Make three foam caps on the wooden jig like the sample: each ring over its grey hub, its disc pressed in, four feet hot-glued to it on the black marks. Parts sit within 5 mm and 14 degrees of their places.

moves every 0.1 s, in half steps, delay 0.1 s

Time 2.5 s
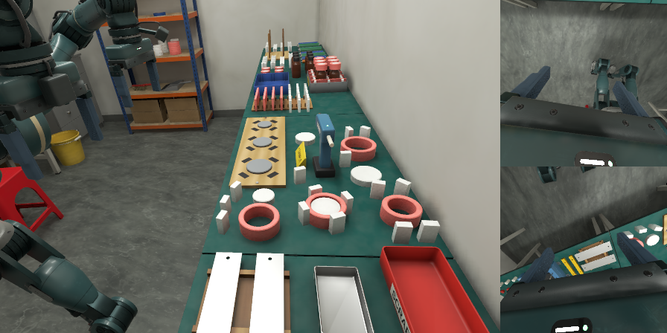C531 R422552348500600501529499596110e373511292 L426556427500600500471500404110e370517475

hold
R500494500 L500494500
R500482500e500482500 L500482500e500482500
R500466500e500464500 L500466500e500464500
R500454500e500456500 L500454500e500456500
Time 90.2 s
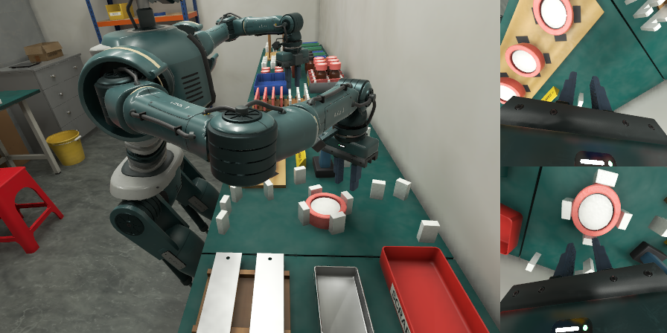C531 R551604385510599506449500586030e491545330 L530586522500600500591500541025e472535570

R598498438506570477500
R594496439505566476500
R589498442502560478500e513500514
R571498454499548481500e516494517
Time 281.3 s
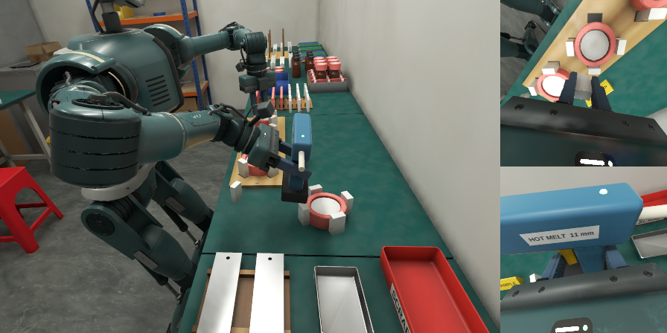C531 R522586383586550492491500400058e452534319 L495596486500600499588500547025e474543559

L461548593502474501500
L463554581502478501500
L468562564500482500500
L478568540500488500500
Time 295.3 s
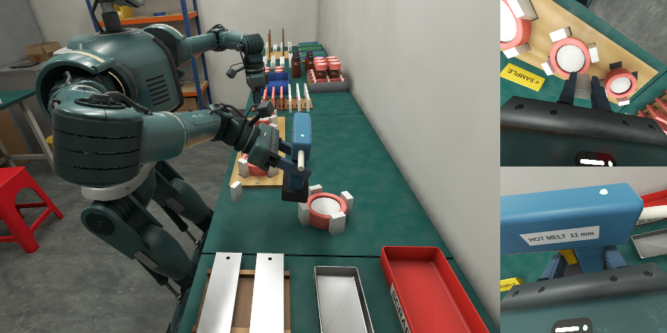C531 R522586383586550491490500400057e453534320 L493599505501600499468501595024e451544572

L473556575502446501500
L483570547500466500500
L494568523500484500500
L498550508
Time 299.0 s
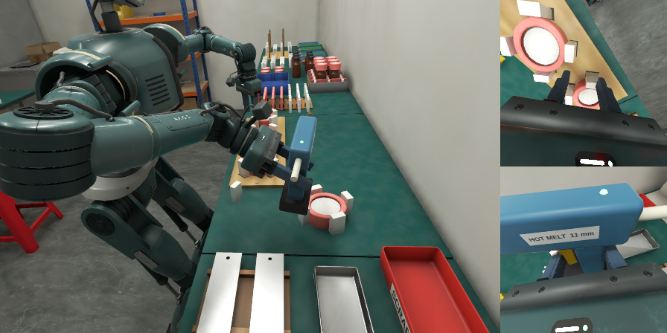C531 R520582368584550480477500403057e441533314 L489605506501600500452501588046e455545571

L487500376500542500500
L481500374499542502500
L479498376499542502500
R498498499 L478498378500542500500e599506384
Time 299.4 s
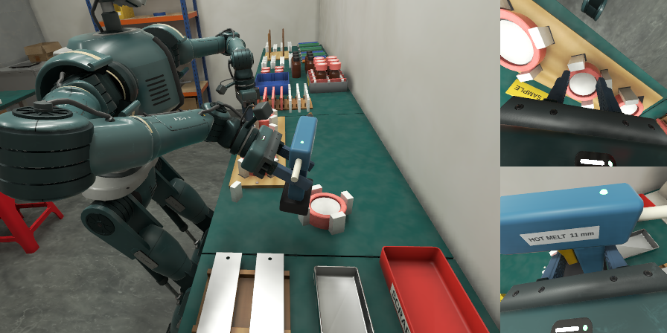C531 R521582368584550480477500403057e442533314 L486604479500600500483500598046e482548551

L478498379498542499500e582502378
L478498379498542499500e567504371
L480498380500540500500e553504370
L480498378500542500500e539504368
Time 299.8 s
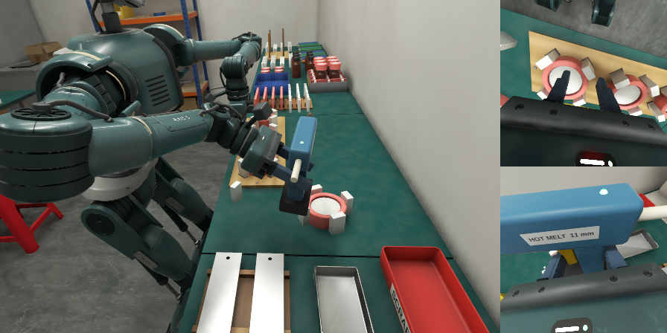C531 R520582368584550480477500403057e441533314 L481604452500600500515500599046e498549522

L482498381498542499500e524498372
L482498385498540499500e511502380
L485498390498538499500e502500390
L488500409498532499500
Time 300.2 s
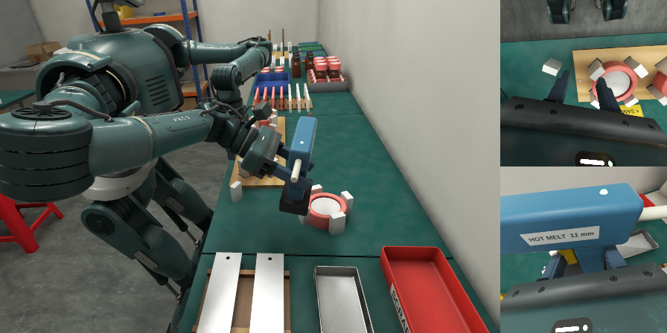C531 R520582368584550480477500403057e441533314 L477604426500600501544499590046e501548494

L491500435498524499500
R499496502 L497498466498512499500
hold
hold
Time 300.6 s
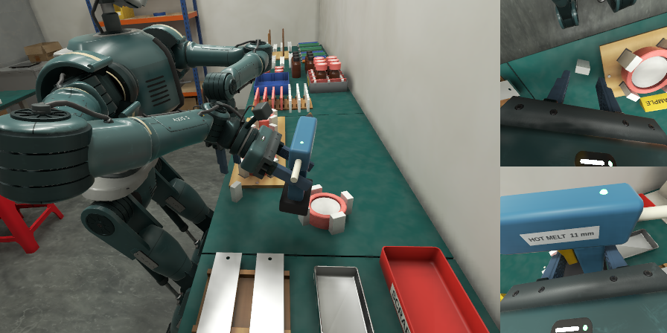C531 R520582368584550480477500403057e441533314 L476604414501600500557499582046e500548485

L500500500
L500504500
L499530502500498500500
L501556502
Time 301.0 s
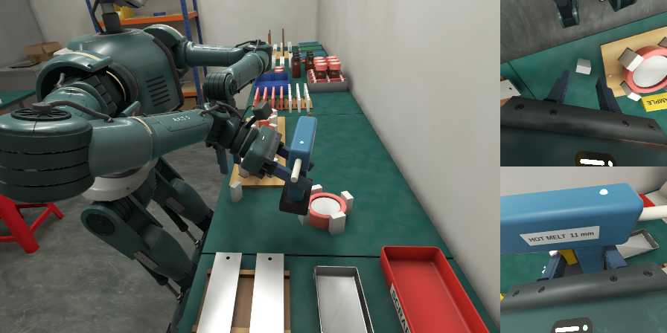C531 R520582368584550480477500403057e441533314 L476605414501600500557500582046e499550486

L501570502499498502500
L499572502500498500500
L500562500
L500544500
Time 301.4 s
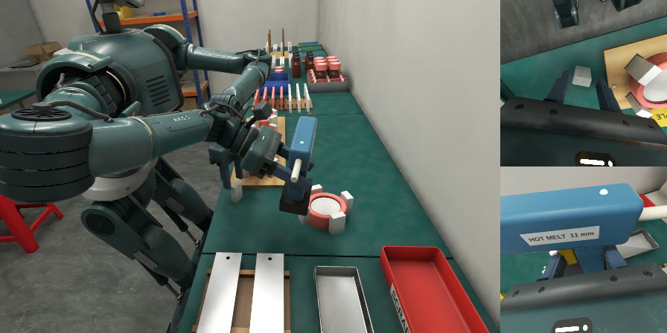C531 R520582368584550480477500403057e441533314 L476620414500600500556500583046e498557486

L500524500
hold
hold
hold
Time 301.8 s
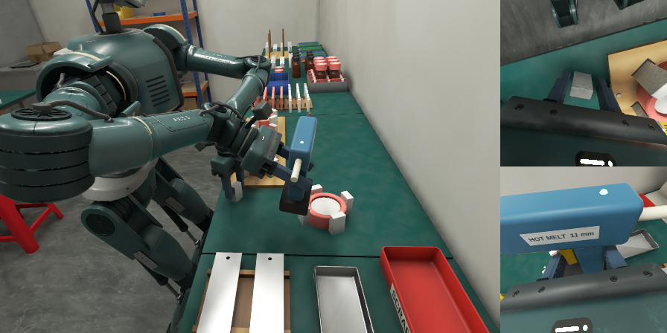C531 R520582368584550480477500403057e441533314 L476625414500600500556500583046e498559486

L500498500500500500496
hold
hold
L500500500500500500496
hold
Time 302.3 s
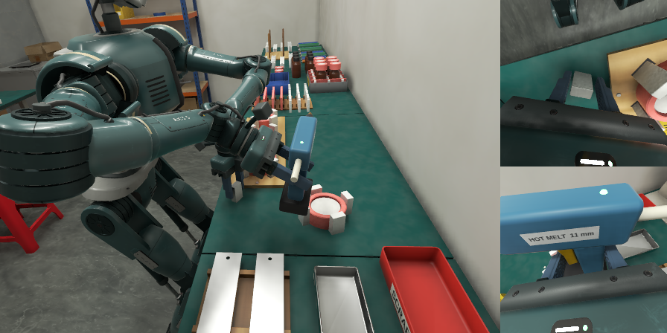C531 R520582368584550480477500403057e441533314 L476624414500600500556500583038e498559486

L498500501500500500496
hold
L500500500500500500496
hold
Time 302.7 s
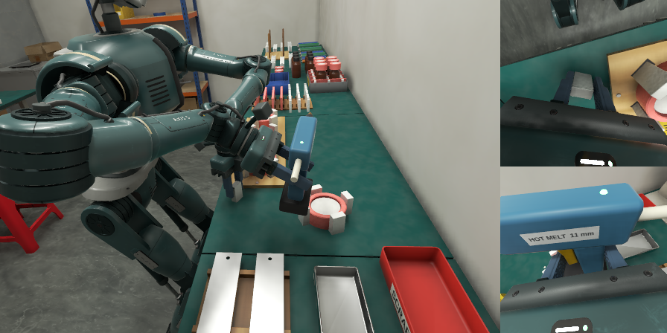C531 R520582368584550480477500403057e441533314 L476624414500600500556500583032e498559486

L500500500500500500496
hold
L500500500500500500496
hold
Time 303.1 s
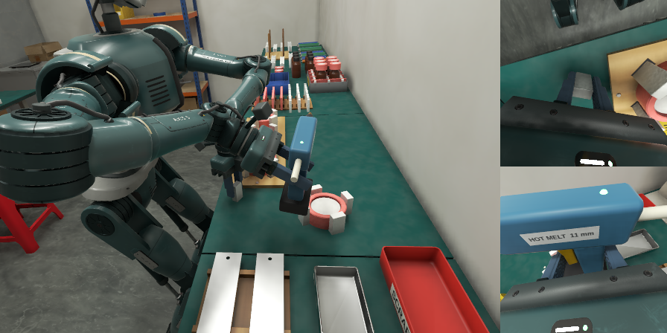C531 R520582368584550480477500403057e441533314 L476624414500600500556500583027e498559486

L500500500500500500496
hold
hold
hold
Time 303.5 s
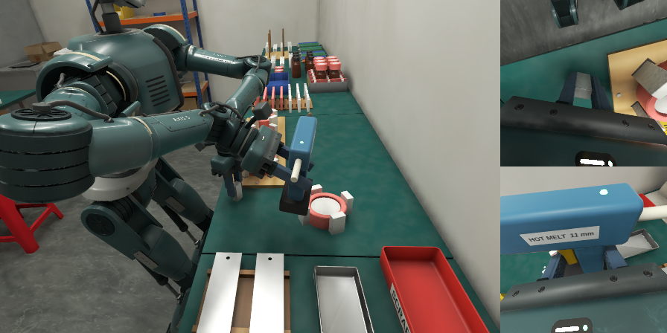C531 R520582368584550480477500403057e441533314 L476624414500600500556500583025e498559486

hold
L498468501
L499434502
L510410503500506500500
R500500506 L523398506500516500500
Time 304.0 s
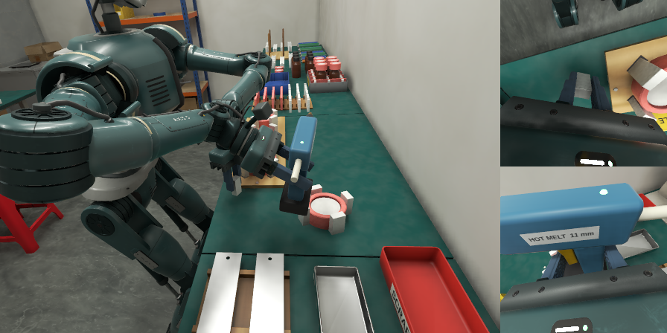C531 R520582368584550480477500403057e441533314 L476615415500600500556500583025e499553487

R503506532500492500500 L550402514500532500500
R506512560501484498500 L573416521500548500500
R506516568501482498500 L589422525500556500500
R505514562500484500500 L590424525500560500500
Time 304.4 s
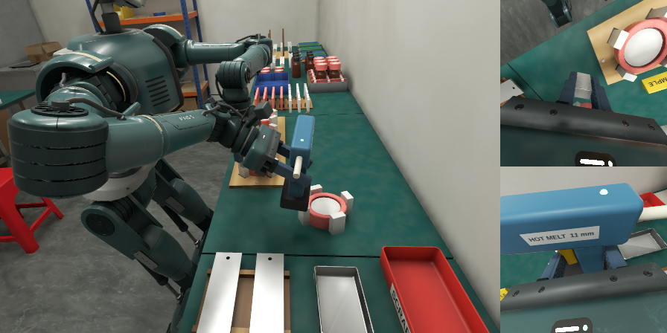C531 R521584377586550487485500401057e449534318 L489594418500600500577500564025e501541494

R502506536 L589426525501560498500
L590426525499560498500
L589428525501560498500
L585432522501558498500
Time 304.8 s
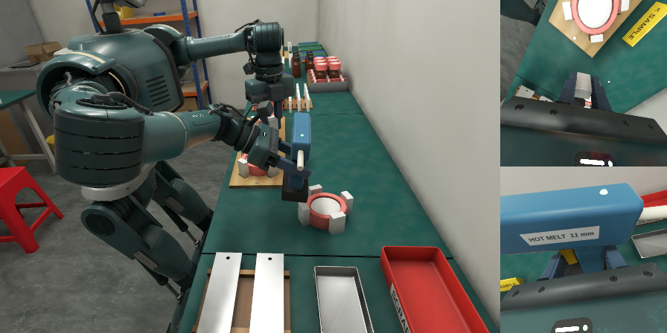C531 R522586383586550491490500401057e453534320 L509578424500600500597500523025e501534498

L566444500501546498500
L546458476501534498500
L521480462501520498500
L504494462
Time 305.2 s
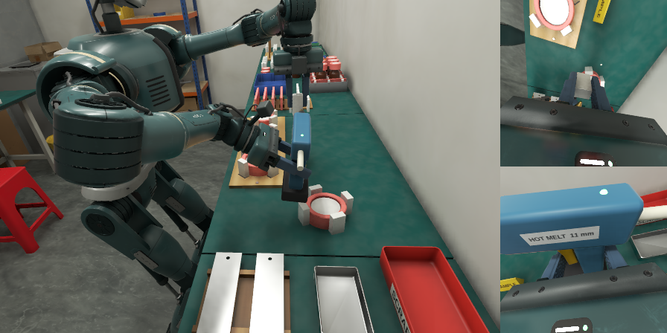C531 R522586383586550491490500401057e453534320 L522566422499600500600501492025e499528490

L498500477
hold
hold
hold
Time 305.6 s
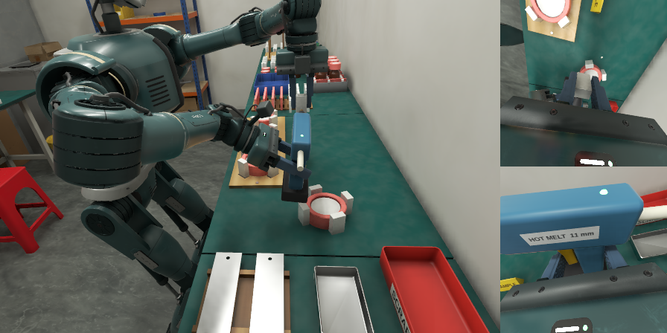C531 R522586383586550491490500401057e453534320 L522566418500600500600500491025e499528487

hold
R500498500500498500490
hold
hold
